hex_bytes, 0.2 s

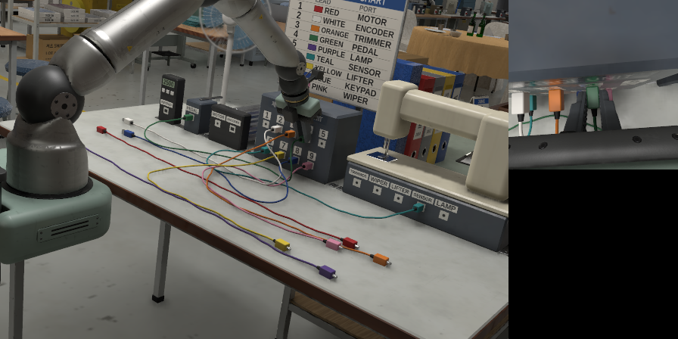R 194 446 1650, 32 87 38, 77 0 -64, 15. Base. Camera 1364, 4 32 95, 99 -14 0

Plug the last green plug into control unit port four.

800800800800800800BAB800800800
